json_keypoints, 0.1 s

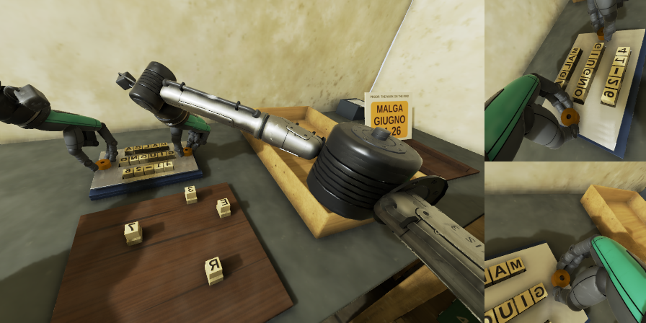R 720 11 45, 11 11 -99, 75 -66 1, 25, tips 14 25 124, 25 65 126, 6 66 125, -10 41 57, -22 41 51. L 681 204 45, -8 -12 -99, -85 53 0, 25, tips 16 -26 124, 23 -66 126, 6 -65 126, -10 -42 56, -22 -42 51. Base. Head -13 14. Camera 260 -22 328, 79 -22 -58, -21 -97 8
{"right": {"points": [707.6, -2.8, 163.2, 703.2, 25.7, 44.5, 737.3, -4.1, 44.7], "thumb": [14.3, 25.4, 124.2], "index": [24.6, 65.4, 126.3], "middle": [6.4, 66.2, 125.3], "ring": [-9.6, 41.3, 56.8], "little": [-22.0, 40.7, 51.4]}, "left": {"points": [690.6, 218.5, 163.9, 661.9, 216.0, 45.3, 700.1, 191.9, 45.1], "thumb": [16.5, -25.6, 124.5], "index": [23.3, -66.1, 125.6], "middle": [5.7, -65.4, 125.7], "ring": [-10.0, -42.1, 56.1], "little": [-21.9, -41.5, 51.0]}, "base": [0.0, 0.0, 0.000], "head": [-0.230, 0.245]}

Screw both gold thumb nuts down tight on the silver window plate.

{"right": {"points": [711.4, -5.1, 163.4, 699.0, 22.2, 44.8, 741.8, 0.1, 45.0], "thumb": [14.3, 22.8, 123.7], "index": [24.7, 68.3, 125.7], "middle": [6.4, 68.1, 124.7], "ring": [-9.7, 41.3, 56.9], "little": [-21.8, 40.6, 51.7]}, "left": {"points": [686.6, 219.9, 164.3, 656.8, 212.2, 45.7, 703.3, 196.1, 45.3], "thumb": [16.5, -22.5, 124.5], "index": [23.3, -69.1, 125.6], "middle": [5.7, -68.9, 125.7], "ring": [-10.2, -42.6, 55.6], "little": [-21.4, -41.7, 51.7]}, "head": [-0.231, 0.245]}
